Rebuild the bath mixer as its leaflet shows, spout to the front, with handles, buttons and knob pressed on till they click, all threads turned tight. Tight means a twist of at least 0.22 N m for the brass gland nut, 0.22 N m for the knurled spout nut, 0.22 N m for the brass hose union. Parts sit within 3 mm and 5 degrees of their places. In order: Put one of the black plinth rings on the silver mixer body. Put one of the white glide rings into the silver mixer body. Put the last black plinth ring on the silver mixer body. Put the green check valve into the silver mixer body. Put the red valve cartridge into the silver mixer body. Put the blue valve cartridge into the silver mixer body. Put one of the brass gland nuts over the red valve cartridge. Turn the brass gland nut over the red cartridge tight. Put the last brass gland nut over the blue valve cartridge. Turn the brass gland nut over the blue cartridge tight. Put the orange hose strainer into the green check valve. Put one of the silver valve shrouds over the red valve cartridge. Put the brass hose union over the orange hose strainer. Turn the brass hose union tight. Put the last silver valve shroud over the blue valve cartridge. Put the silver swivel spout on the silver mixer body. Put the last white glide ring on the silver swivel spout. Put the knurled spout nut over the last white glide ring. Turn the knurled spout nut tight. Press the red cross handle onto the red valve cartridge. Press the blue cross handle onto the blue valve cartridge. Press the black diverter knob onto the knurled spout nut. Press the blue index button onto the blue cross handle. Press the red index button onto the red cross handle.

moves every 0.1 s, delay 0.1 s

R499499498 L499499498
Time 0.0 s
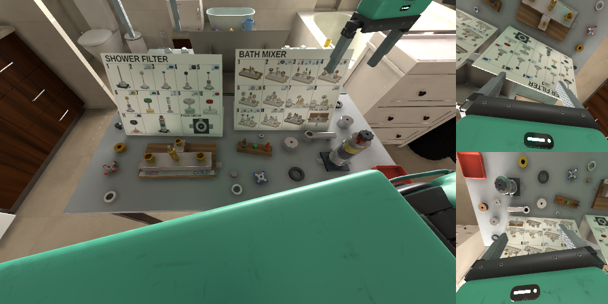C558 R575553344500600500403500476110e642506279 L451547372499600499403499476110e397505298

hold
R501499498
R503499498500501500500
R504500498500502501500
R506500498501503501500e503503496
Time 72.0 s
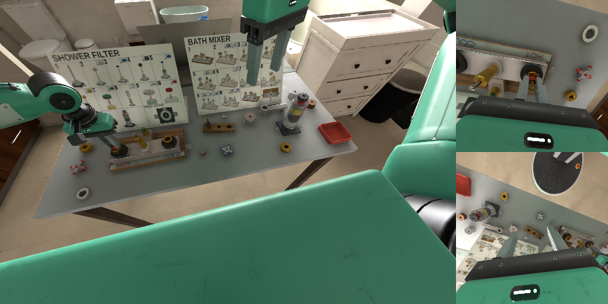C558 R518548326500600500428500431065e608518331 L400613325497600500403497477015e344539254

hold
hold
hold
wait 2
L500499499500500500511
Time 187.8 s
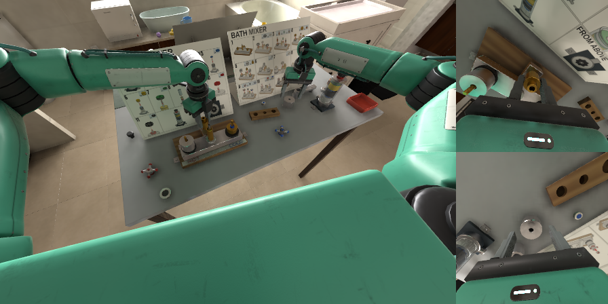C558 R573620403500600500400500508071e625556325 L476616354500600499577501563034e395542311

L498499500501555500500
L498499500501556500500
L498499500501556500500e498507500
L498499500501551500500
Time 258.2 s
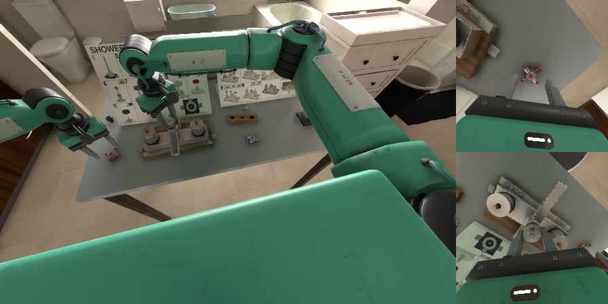C558 R448602343499600500447500415037e542546349 L387623325499600499426499433060e342548247

R501504499
R501504499
R502503499
R502503500
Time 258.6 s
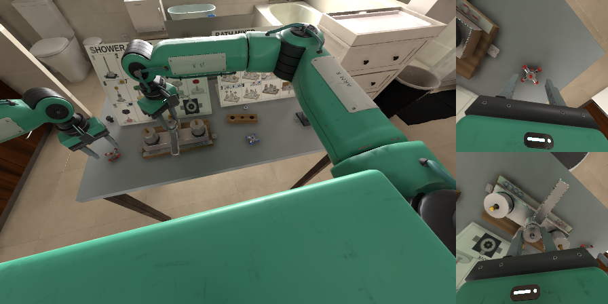C558 R448604343499600500447500415037e542547349 L387623325499600499426499433060e342548247

R502504500
R501499499
hold
hold
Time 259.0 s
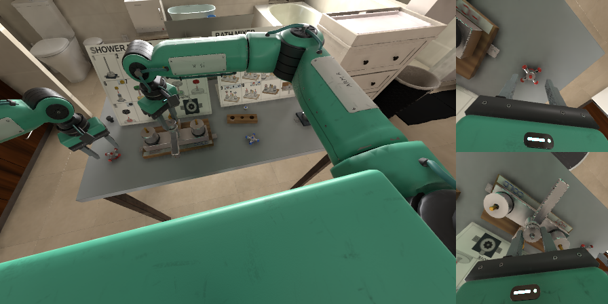C558 R448604343499600500447500415037e542547349 L387623326499600499426499433060e342548247

hold
hold
hold
R502499500500523500500
R502499500500546500500
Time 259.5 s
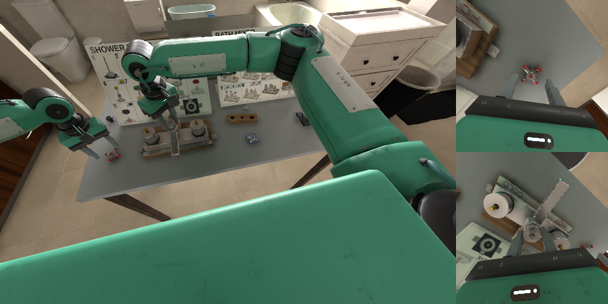C558 R448604343499600500437500422037e542547349 L387623325499600499425499433060e342548247

R502499500500556501500
R502499500500557501500
R502499499500557500500
R502499499500557501500
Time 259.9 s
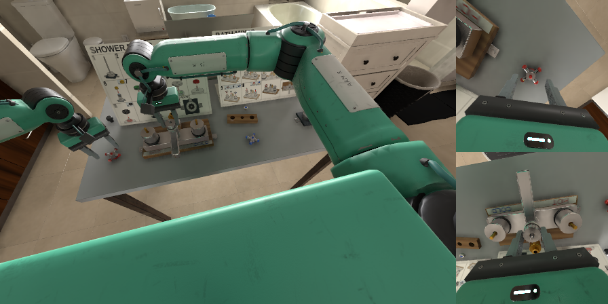C558 R448604343500600500400500494037e542546349 L387623326500600499426499433060e342548247

R502499499500556501500
R502499500500558501500
R502499500500558501500e498493499
R502499500500557501500
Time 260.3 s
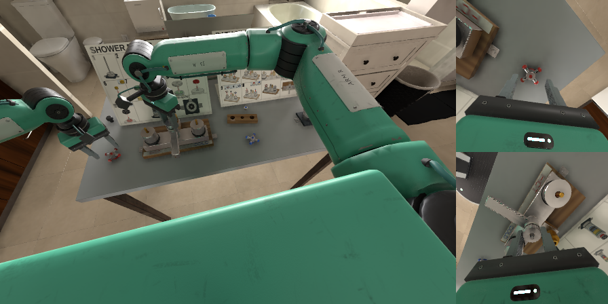C558 R448604343499600500428499570037e542544349 L388623326499600499426499433060e342548247

R502499500500557500500
R502499500500557500500
R502499500501557500500
R502499500500558500500
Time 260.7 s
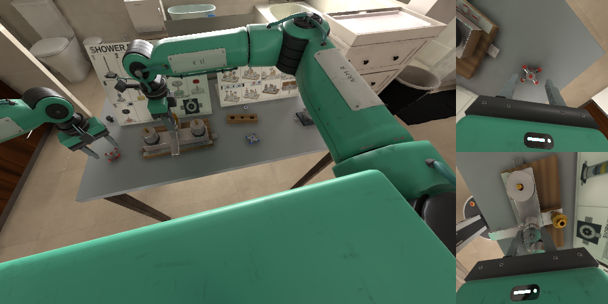C558 R448604343499600500493500600037e542543349 L387623326499600499426499433060e342548247

R502499500500557500500
R502499500500557500500
R502499500500557500500
R502499500500557500500
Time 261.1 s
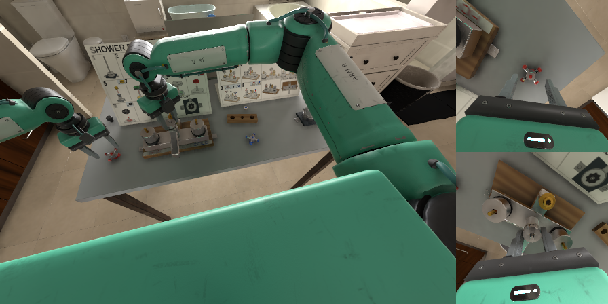C558 R448604343499600500570501572037e542540349 L387623326500600499426499433060e342548247

R502499500500558500500
R502499500500557500500
R502499500500556500500
R502499500500557500500e498491498
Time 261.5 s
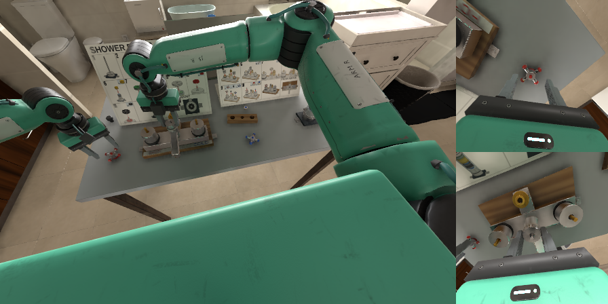C558 R448604343499600500599501487037e541537348 L388623326500600499426499433060e342548247

R502499500500558500500
R502498500501554500500
R502498500501534500500
R502498500500513500500
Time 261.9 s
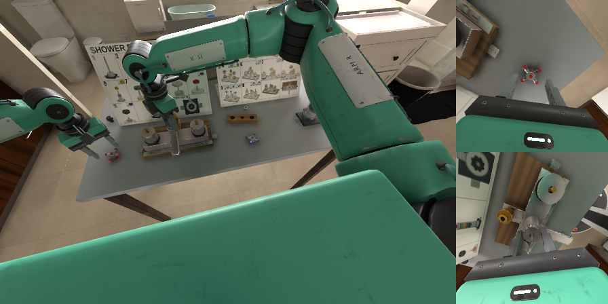C558 R448604343499600500566500425037e541534347 L388623326500600499426499433060e342548247

hold
hold
R502499499
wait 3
R502499500501478500510
R502499500501456500509
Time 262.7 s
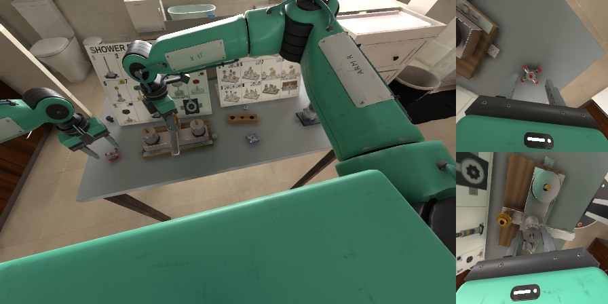C558 R448604343499600500565500424037e541534347 L388623326500600499426499433060e342548247

R501499500500447500500
R501499499500445500500
R501499499500446500500
R501499499500447500500
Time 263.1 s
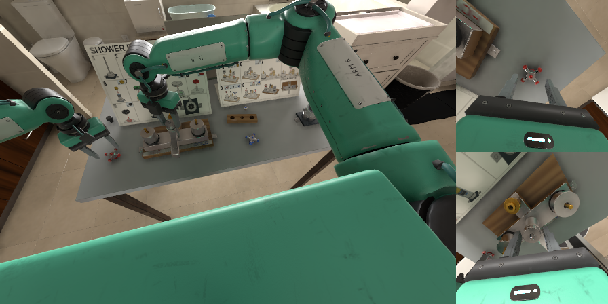C558 R448604343499600500599501484046e541537348 L387623325499600499425499433060e342548247

R501499499501447500500
R501499499501447500500
R501500499500446500500
R501499499500447500500
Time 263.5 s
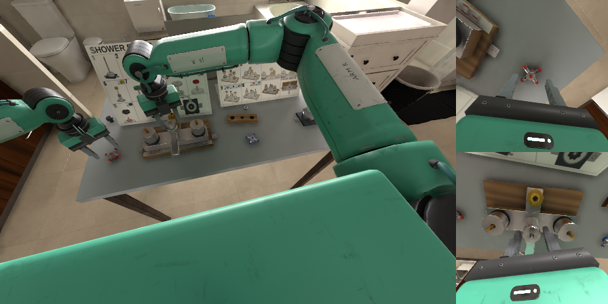C558 R448604343499600500575500566046e542541349 L387623325499600499426499433060e342548247

R502499499500447500500
R502499499500446500500
R501499499500446500500
R501499499500447500500e498502500
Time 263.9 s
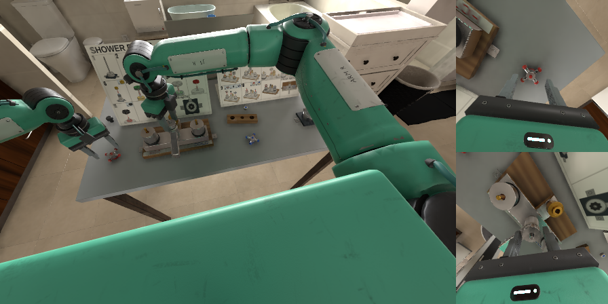C558 R448604343499600500507500600046e542544349 L387623325499600499426499433060e342548247

R501499499501447500500
R501499500501447500500
R501499500500447500500
R501499499500446500500
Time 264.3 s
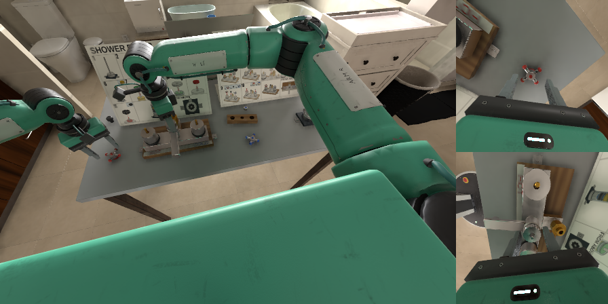C558 R448604343499600501443499582046e542544349 L387623326500600499426499433060e342548247

R502500499500446500500
R502500499500447499500
R501499499500446499500
R501499499500446500500
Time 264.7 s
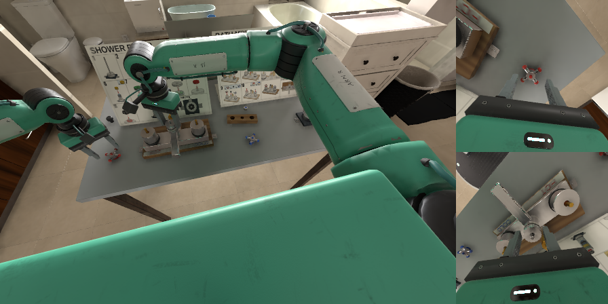C558 R448604343499600500400499507046e542547349 L387623325499600499426499433060e342548247

R501499499500448500500
R501499499500447500500
R501499499500446500500
R501499499500451500500
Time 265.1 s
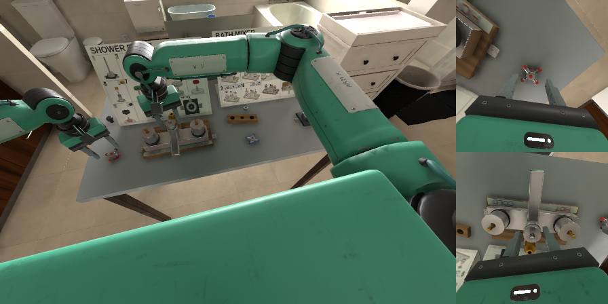C558 R448604343499600500418499442046e542548349 L387623325499600499426499433060e342548247

R501499499500468500500
hold
hold
R502499500501500500460
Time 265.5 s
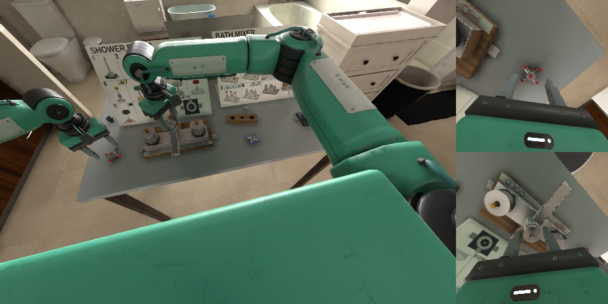C558 R448604343499600500454499411046e542549349 L387623325499600499426499433060e342548247

R502499500501500500460
R501499499500500500460
R502499500500501500490
R501499500500504500490
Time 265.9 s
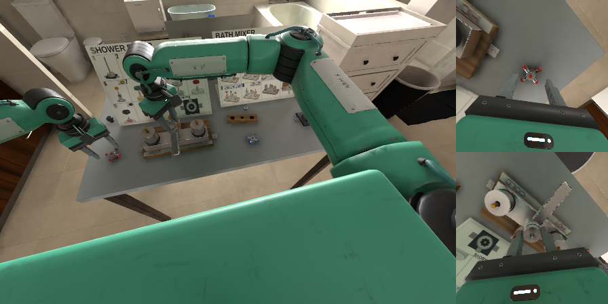C558 R448604343499600500454500411037e542549349 L387623326499600499426499433060e342548247

R502499500500522500490
R501499500500542501500
R502499500500552501500e498494499
R502499500500553501500
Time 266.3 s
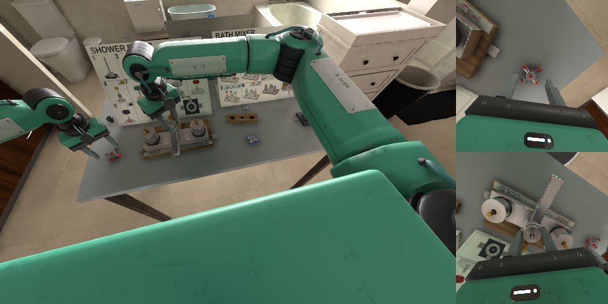C558 R448604343499600500423500437037e542547349 L387623326499600499426499433060e342548247

R502499500500553501500
R502499500500554501500
R502499500500555501500
R502499500500554501500
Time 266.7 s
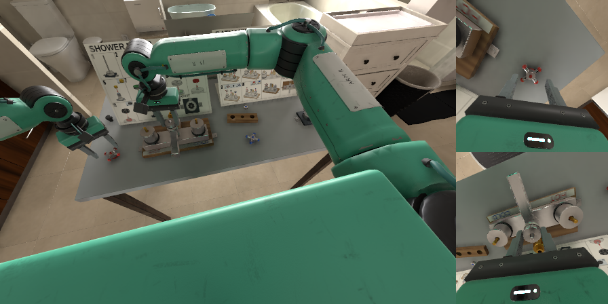C558 R448603343499600500400499499037e542545349 L387622326499600499426499433060e342548247

R502499500500554501500
R502499500500554501500
R502499500501554500500
R502499500501554500500
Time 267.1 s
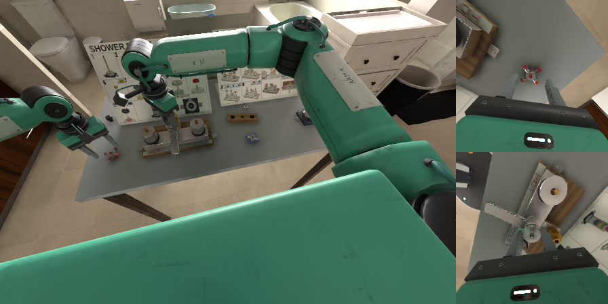C558 R448603343499600500429500570037e542544349 L388622326499600499426499433060e342548247

R502499500501554500500
R502499500501554500500
R502499500501555500500
R502499500501554500500
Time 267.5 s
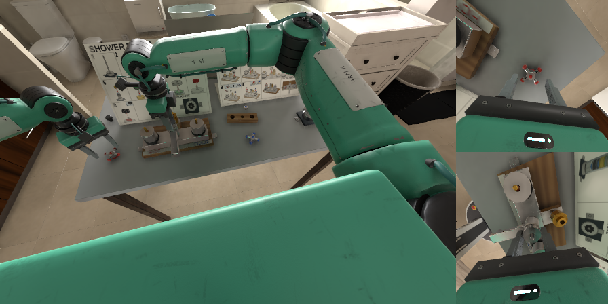C558 R448603343499600500509500600037e542542349 L388622326499600499425499433060e342548247

R502499500501554500500
R502499500501554500500
R502499500501554500500
R502499500500553500500
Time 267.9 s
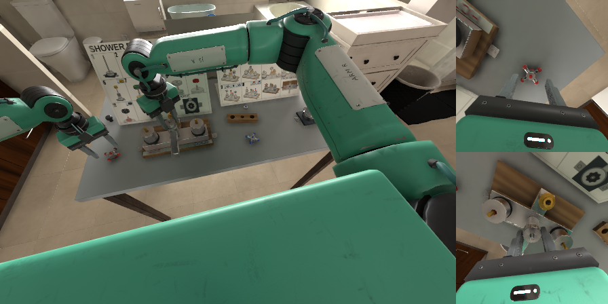C558 R448603343499600500577501564037e542540348 L387622326499600499426499433060e342548247

R502499500500554500500
R502499500501555500500
R502499500501554500500e497489498
R502499500500554500500
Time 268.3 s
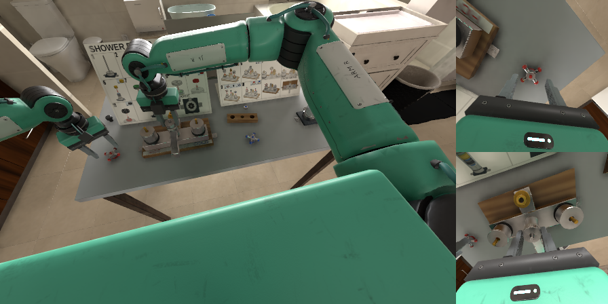C558 R448604343499600500600501491037e541537348 L387622326499600499426499433060e342548247

R502499500500553500500
R502499500500550500500
R502499500500532500500
R502498500501513500500
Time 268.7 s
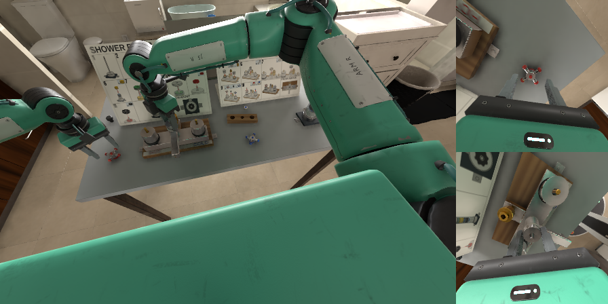C558 R448604343499600500569500427037e541534347 L387623326500600499426499433060e342548247

hold
hold
R502498500500479500510
R502499500500457500509
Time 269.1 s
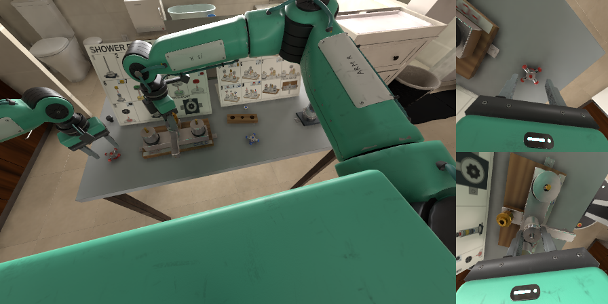C558 R448604343499600500565500424037e541534347 L388623326500600499425499433060e342548247

R501499499501447500500
R500499499501447500500
R500499499500446500500
R501500499500446500500
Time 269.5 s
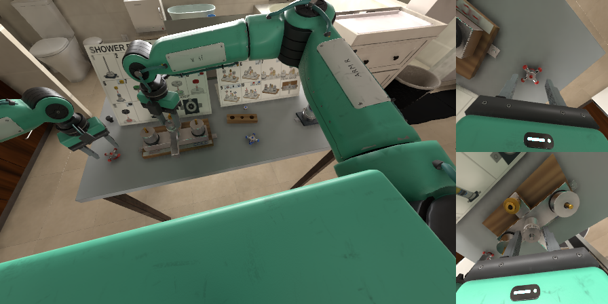C558 R448604343499600500599501483046e541537348 L387623325499600499425499433060e342548247

R502499499500446500500
R502499499500447500500
R501499499500447500500
R501499499500448500500
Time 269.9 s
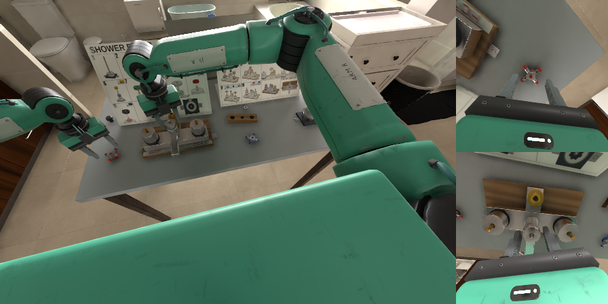C558 R448604343499600500581501559046e541541348 L387623325499600499426499433060e342548247

R501499499500447500500
R501500499500447500500e498502500
R501499499500447500500
R501499499500446500500
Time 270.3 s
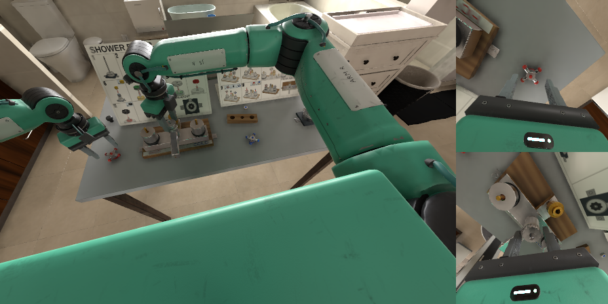C558 R448604343500600500517500599046e541543349 L387623325499600499426499433060e342548247

R502500499500447500500
R502499500500446500500
R501498500500447500500
R501499499500447500500
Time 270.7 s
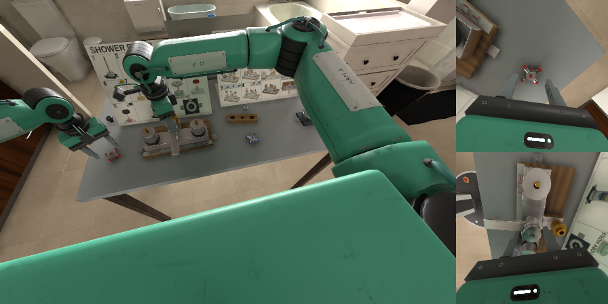C558 R448604343500600500442500582046e542544349 L387623325499600499426499433060e342548247

R501500499500447500500
R501499499500447500500
R501499499500447500500
R502499499500447500500
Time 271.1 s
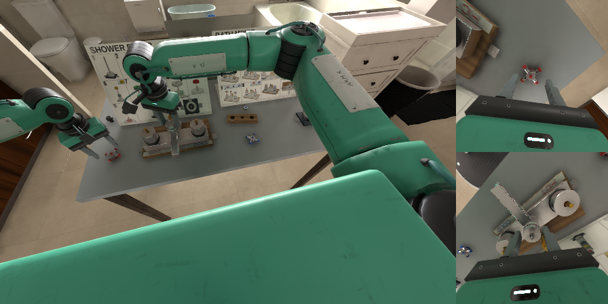C558 R448604343499600500400499508046e542547349 L387623325499600499426499433060e342548247

R502499499500446500500
R501499500500446500500
R501499499500447500500
R501499499500451500500
